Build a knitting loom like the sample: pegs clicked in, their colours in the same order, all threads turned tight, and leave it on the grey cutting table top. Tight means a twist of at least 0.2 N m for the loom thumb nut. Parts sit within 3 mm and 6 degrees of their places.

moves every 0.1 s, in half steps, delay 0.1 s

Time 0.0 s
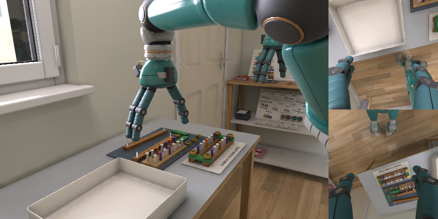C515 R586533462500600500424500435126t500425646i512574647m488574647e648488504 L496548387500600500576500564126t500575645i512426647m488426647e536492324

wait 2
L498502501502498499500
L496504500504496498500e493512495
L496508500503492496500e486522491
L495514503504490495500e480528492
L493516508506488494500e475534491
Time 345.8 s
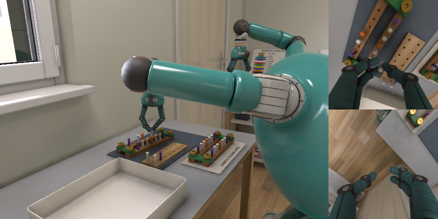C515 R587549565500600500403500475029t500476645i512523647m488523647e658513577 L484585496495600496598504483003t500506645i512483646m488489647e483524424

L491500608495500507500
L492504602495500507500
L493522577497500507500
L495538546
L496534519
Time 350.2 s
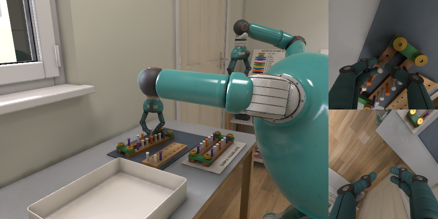C515 R587549565500600500403500475029t500476645i512523647m488523647e658513577 L483599519494600496598505483017t500514644i512479646m488482645e490534447

hold
hold
L500478500503500495500t500502500i500502500m500502500
L496460499504500491500
L479462498504500491500
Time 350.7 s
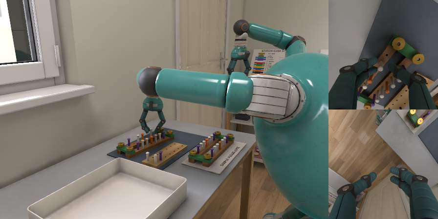C515 R587549565500600500403500475029t500476645i512523647m488523647e658513577 L482595519497600498599503483022t500519645i512480646m488480647e489532446

L465474501503500493500
L468492502502500498500
L480506500
L489510498
L495508497
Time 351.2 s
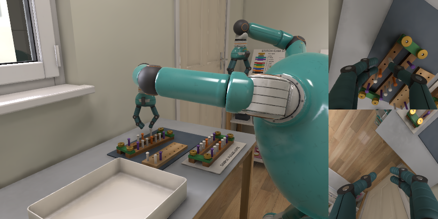C515 R587549565500600500403500475029t500476645i512523647m488523647e658513577 L476593519500600500599500483021t500520645i512481646m488481647e489532446

L500510498
L502512498t500501501
L502514498t500502501
L502516498t500503502
L502518500t500504502
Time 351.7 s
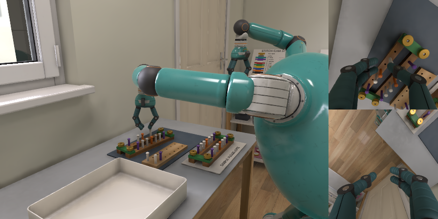C515 R588549565500600500403500475029t500476645i512523647m488523647e658513576 L476593519500600500599500483019t500517644i512481646m488481647e489533445

L502518500t500505502
Lt500507503
hold
Lt500506502
Lt500506502
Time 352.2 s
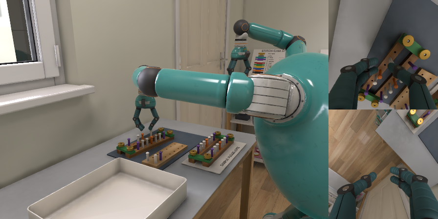C515 R588549565500600500403500475029t500476645i512523647m488523647e658513577 L476594519500600500599500483020t500518645i512481646m488481647e489533445

L502508498t500503501i500499500
L504494491500502500500t500498500i500502500m500503499
L508478478500504500500t500493498i500505499m500506498
L518476447500510500500t500489496i500508498m500508497
L528490417500516500500t500501501i500500501m500499501e470476412
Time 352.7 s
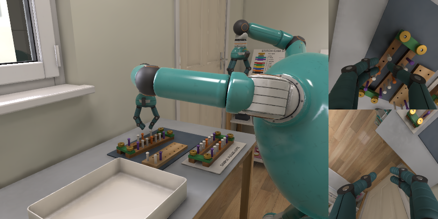C515 R587549565500600500403500475029t500476645i512523647m488523647e658513577 L479591513500600500598500479011t500513643i512485645m488486645e486531439

L533500400500518500500e472480400
L534500397500518500500
L534500397500518498500
L535500399498520498500
L535500399498520498500t500501500
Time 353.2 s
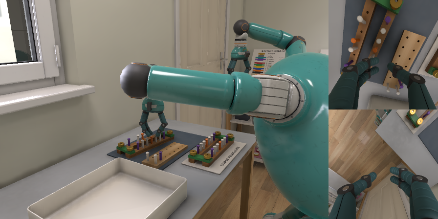C515 R587549565500600500403500475029t500476645i512523647m488523647e658513576 L488591485499600501592501462018t500518646i512483647m488483647e481527411

L533500400500518498500
L528504415500516498500
L521508434498512498500
L513512463498508498500
L505514487
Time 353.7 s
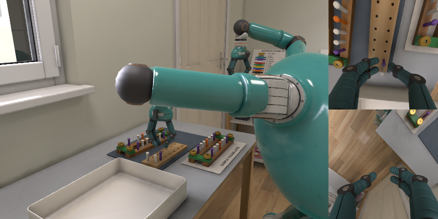C515 R587549565500600500403500475029t500476645i512523647m488523647e658513576 L495592465499600500587501450019t500519646i512483647m488483647e483526392

L500512498
hold
L500502500
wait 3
L500518500
L500534500
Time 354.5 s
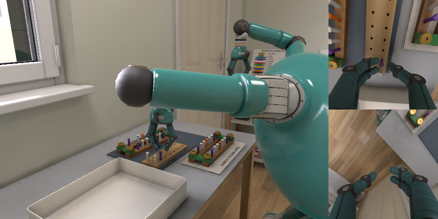C515 R587549565500600500403500475029t500476645i512523647m488523647e658513577 L495594465500600500587500450019t500519646i512483647m488483647e483527392

L500532500
L500520500e499502504
L500510500
hold
hold
